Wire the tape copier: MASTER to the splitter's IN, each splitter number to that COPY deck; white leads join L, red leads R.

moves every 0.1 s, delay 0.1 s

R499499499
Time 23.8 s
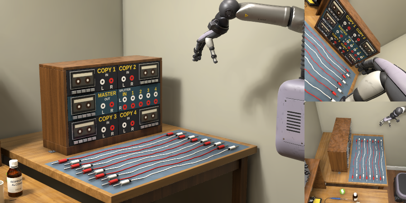C511 R540543664500600500436500577081t513490603i518589604m503590605r489590602e629514634

R499497499
R499491499e500492500
R500483498e500483500
R500474498e500475500
R500466498e499471499
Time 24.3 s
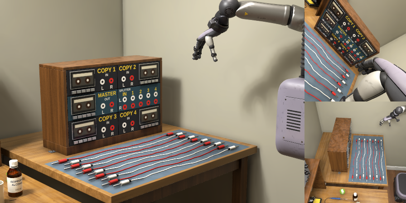C511 R540541665500600500436500577081t513490603i518589604m503590605r489590602e629512634

R499466499e499471499
R499469499e499471499
R499471499e500472500
R500471499e500472500
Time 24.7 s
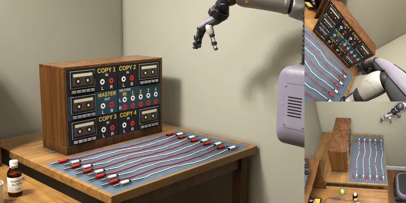C511 R540531664500600500436500577081t513490603i518589604m503590605r489590602e628503634

R500471498e500472500
R500473498e500472500
R499474498e501473500
R499478499e501474501
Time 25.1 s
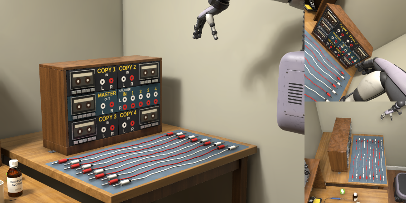C511 R540522664500600500436500577081t513490603i518589604m503590605r489590602e628494633

R499485499e501481502
hold
hold
hold
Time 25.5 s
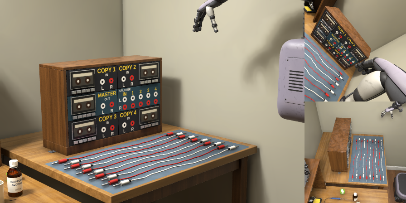C511 R540517664500600500436500577081t513490603i518589604m503590605r489590602e629487634

hold
B502501500
B508504501
B519509503
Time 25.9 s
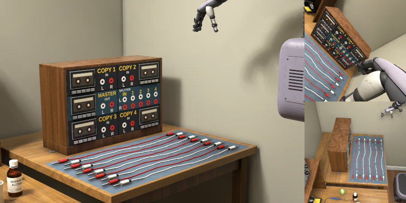C511 R540516665500600500436500577081t513490603i518589604m503590605r489590602e628487634

B530516505
B541521506
B549525507
B555528508
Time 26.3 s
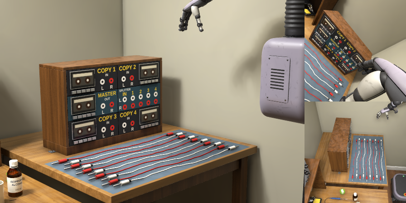C511 R524516669500600500435500576081t513490603i518589604m503590605r489590602e616487639

B559530509
B560531509
B560531509
B556529509
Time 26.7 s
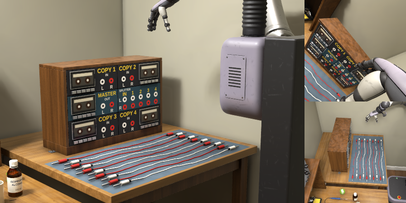C511 R496517678500600500433500574081t513490603i518589604m503590605r489590602e589487650

B551526508
B544522506
B535518505
B524512504
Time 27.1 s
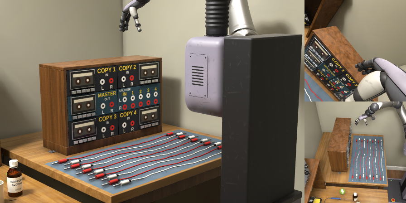C511 R471517685500600500431500573081t513490603i518589604m503590605r489590602e564487659

B512506502
hold
hold
hold
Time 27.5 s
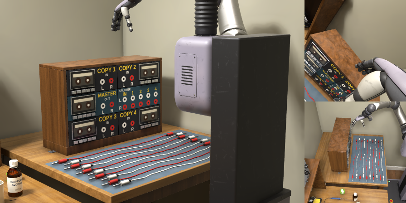C511 R466516686500600500431500572081t513490603i518589604m503590605r489590602e557487661

hold
hold
hold
hold
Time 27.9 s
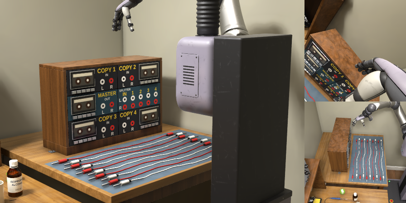C511 R466517686500600500431500572081t513490603i518589604m503590605r489590602e557487661

hold
Rm500499500
Ri498500500m500484499r500491501
Ri496500500m500463488r500464495
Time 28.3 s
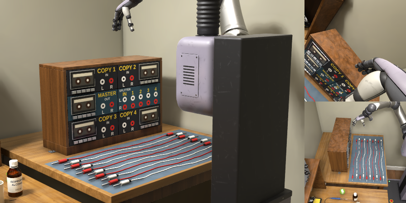C511 R466516686500600500431500572081t513490603i518589604m503588605r489590602e557487661

Ri496500500m501454468r502447472
Ri497500500m502466464r502458456
Rm501485474r502482465
Rr501497483
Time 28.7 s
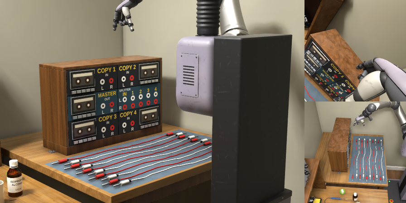C511 R466516686500600500431500572061t513490603i513589604m505538572r491534568e557487661

Rm500499494r500499494
Rr500500495
R499500499
R497501500501502501500
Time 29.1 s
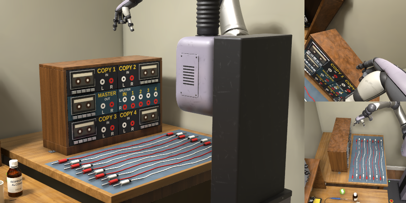C511 R466516686500600500431500572061t513489603i513589604m505536563r492533556e557487661

R494504501503504502500
R490507503505507504500m500500499
R486509504506510507500
R482512505508512510500e492500499
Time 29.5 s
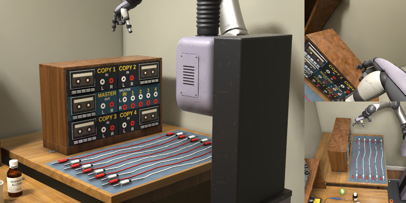C511 R464518687497600503435496576061t513489603i513589604m505536563r491533555e556487661

R477514504509513513500e490500499
R473516502510512517500
R469518498510510520500
R467520492509506523500
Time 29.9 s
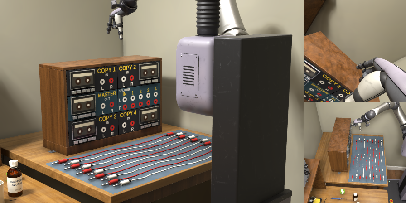C511 R457523689484598514447480583061t513489603i513589604m505536562r491533555e553487660

R465522484507502524500e485499497
R464525476503498525500e484499496
R466530466498493525500e483499495
R469534457493489523500e483499495
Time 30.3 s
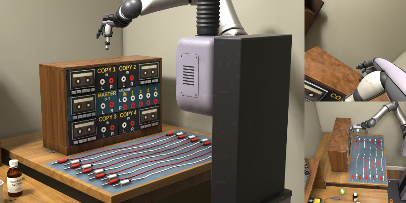C511 R445529685460589521457461582061t513489603i513589604m505536562r491533555e548486659

R475539449489485520500e484500495
R482543444485483516500e483500495
R490547441481482511500e484500495
R498549440478483506500e485500495
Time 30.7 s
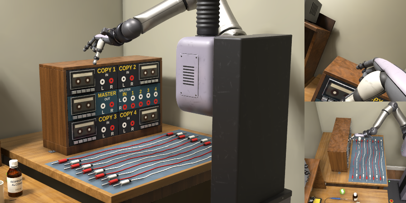C511 R436542669440580504453461579061t513489603i513589604m505536562r491533555e543486658

R506549441477484501500e486501496
R512547445477486498500e488501496
R516542452478488495500e489501496
R517537459481490494500e491501496
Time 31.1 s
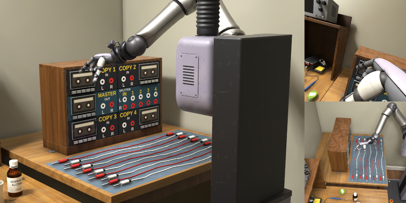C511 R438557650440576474440479577061t513489603i513589604m505536562r491533555e538486656

R517531467484492493500e492501497
R515524474488494494500e494501497
R511516482492496495500
R506509489495498497500
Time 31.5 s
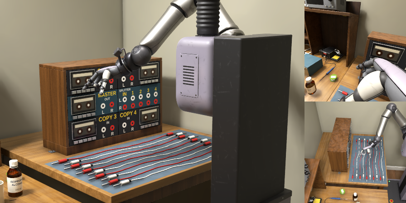C511 R443567639448573456433496574061t513489603i513589604m505536562r491533555e535486655

hold
R501501498
hold
hold
hold
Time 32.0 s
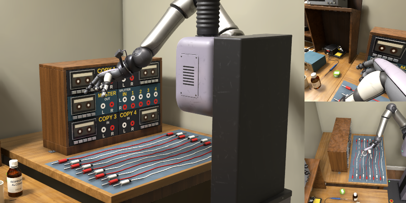C511 R445569637450573453432500573061t513489603i513589604m505536562r491533555e535487655

hold
R500499499
hold
R500499498
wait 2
R495509503t500505501i500495501
R489521509t500512501i500489501
R480540517t500513501i500485501
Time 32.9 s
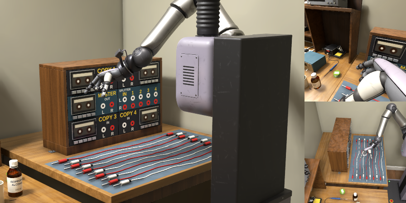C511 R444569637450573453432500573058t513491604i513587604m505536562r491533555e535487655

R472555523t500512500i500487500
R467566527t500512500i500487500
R465571529t500512500i500488500
R464573530t500512500i500489500
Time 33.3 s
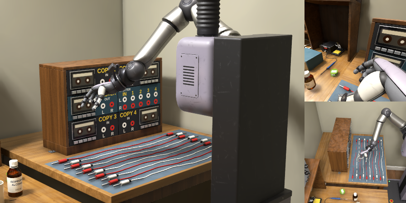C511 R437583644450573453432500573034t513507605i513569605m505536562r491533555e526501663

R465574529t500510500i500495500
R468572524501501500500t500501500i500499500
R472568517t501511497i502485496m500500499r500500499
R479557507t500502500i500497500m501500500r500501500
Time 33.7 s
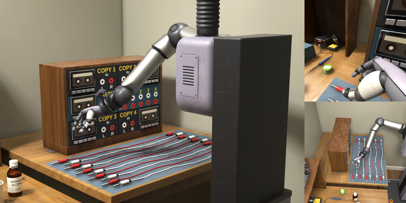C511 R426607653450573453432500573018t513518605i513561605m505536562r491533555e517525667

R486544500t501515496i501487496r500500499
R493527497t503529488i504475488m500500498r500500498
R497513497t499496501i499506501m500500501r500500501
Ri498515505
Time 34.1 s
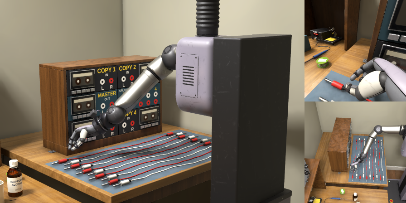C511 R420623655450573454432500573000t514534601i515543600m506536561r492534554e513542664

hold
R500500499
hold
R497502497
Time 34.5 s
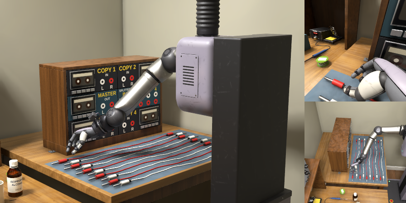C511 R420624655450573454432500573013t512521604i513557605m506536563r491534556e513543664

R492505492
R488510489
R488514488500499500500
R490516490
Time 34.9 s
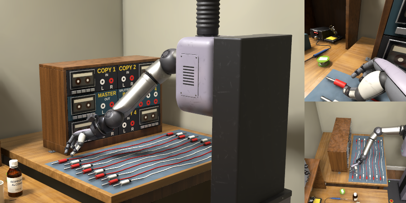C511 R418626653450573454432500573014t512521604i513558605m506536563r491534556e511545662

R492516491
R495512493
R497507496
hold
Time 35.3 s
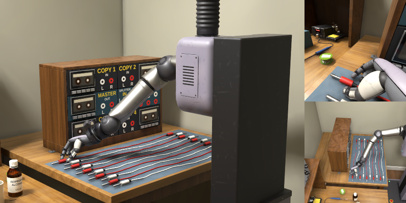C511 R415631650450573453432500573014t512521604i513558605m506536563r491534556e509551659

hold
hold
Rt499505500i500496500
Ri500495500
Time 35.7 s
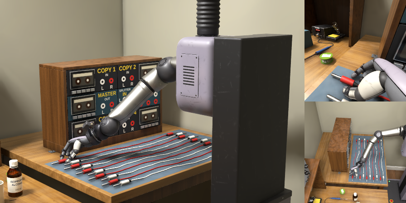C511 R415631650450573453432500573014t513521604i513557605m506536563r491534556e509551658

Rt499505500i500495500
Rt499505500i500494500
Rt499505500i500494500
Rt499505500i500493500
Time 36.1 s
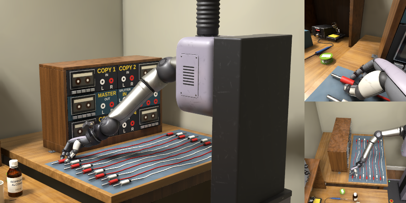C511 R414631650450573454432500573006t514526605i513552606m506536563r491534556e508551658

Ri501494500
Rt500507498i502491497m500500499r500500499
Rt501514495i503485494m500500497r500500497
Rt501519492i503480491
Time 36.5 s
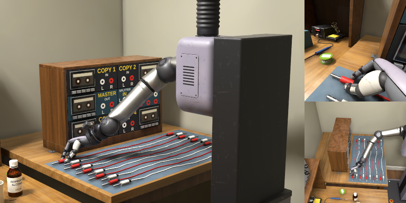C511 R414631650450573454432500573003t514527605i514549606m506536562r491534555e509551658

R500499498i503481491m500500497r500500498
R500490499t501520492i502480491m500500497r500500498
R502478501500501500500t501520493r500500498
R507462505500505500500t501517494i503483493m500500497r500500498
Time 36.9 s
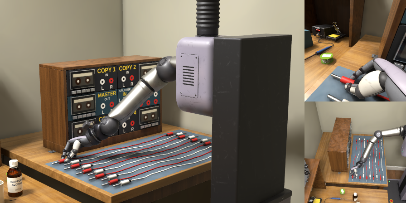C511 R414630650450573453432500573002t513528604i513549606m506536558r491534552e508551658

R514453509500511500500t501512497i502489496r500500498
R520456511500520500500t501510497i502490497m500500497r500500498
R524465512500529500500t501512497r500501498
R526476512500536499500t501514496i502487496m500500498r500501498
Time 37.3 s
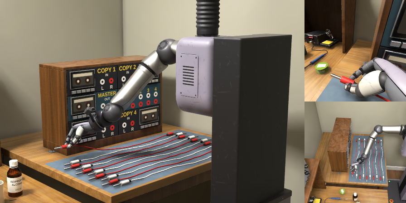C511 R418617653444573460442500581003t513528605i514549606m506536555r491534550e509536661

R527483512500539499500t501515495i502485494m500501498r500501498
R531487514501540499500t501516494i502482493
R536489516501540499500t502518493i503481492r500501499
R542491520501539499500t502520492i504480491
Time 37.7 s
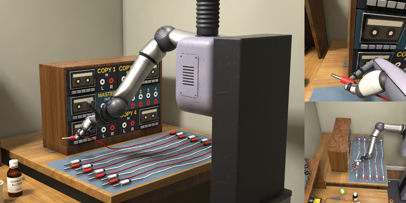C511 R426611658433573486480500598002t513528605i513549606m506537553r491535547e506524657

R547492523500539500500
R554494528500539500500
R560495532500539500500
R565496535500539500500
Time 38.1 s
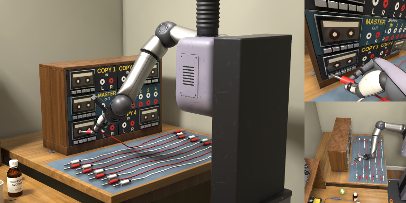C511 R442609667433573515522500598002t513529605i513549606m506538553r491536547e507521657

R566497537500538500500
R562500540500536500500
R553504542500533500500
R531510540500524499500
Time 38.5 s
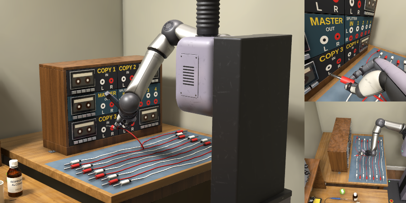C511 R462608680445573540559501581002t513529605i513549606m506538553r491536547e513519662

R508516536500515499500t502514495i503485494
R491518529t501509497i502490497
R485517522501503500500t501510497
R488511513i501489496
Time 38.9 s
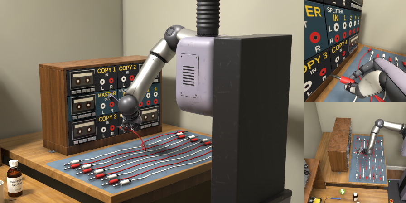C511 R466613692453574549572500570003t514528605i514549606m506537553r491536547e515524665

R493505506i501489496
hold
hold
hold
